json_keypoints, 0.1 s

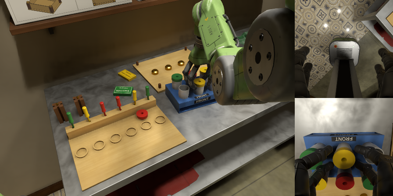R 270 -651 98, 0 0 -100, 74 67 0, 40, tips 19 -28 146, 18 28 146, -18 29 147, -18 -29 146. L 388 14 218, 0 0 -100, 0 -100 0, 126, tips 18 74 147, 18 -74 147, -18 -74 147, -18 74 147. Base. Camera 178 0 554, 34 -70 -63, -92 -39 -6
{"right": {"points": [270.1, -650.8, 217.6, 248.0, -671.0, 97.5, 292.7, -630.3, 97.7], "thumb": [18.6, -28.4, 146.4], "index": [18.4, 28.1, 146.3], "middle": [-18.4, 29.1, 146.6], "ring": [-18.4, -28.6, 146.4]}, "left": {"points": [388.8, 14.2, 338.4, 388.5, -58.6, 218.3, 388.5, 87.5, 218.5], "thumb": [18.4, 74.0, 146.6], "index": [18.4, -74.1, 146.5], "middle": [-18.4, -74.1, 146.5], "ring": [-18.4, 74.1, 146.5]}, "base": [0.0, 0.0, 0.000]}

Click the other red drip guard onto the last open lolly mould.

{"right": {"points": [276.9, -644.9, 237.9, 254.8, -665.3, 117.9, 299.4, -624.4, 118.0], "thumb": [18.4, -28.7, 146.4], "index": [18.4, 28.7, 146.0], "middle": [-18.4, 28.0, 146.8], "ring": [-18.4, -28.2, 146.6]}, "left": {"points": [388.7, 14.3, 338.3, 388.4, -58.6, 218.2, 388.5, 87.5, 218.3]}, "base": [0.1, 0.1, 0.000]}
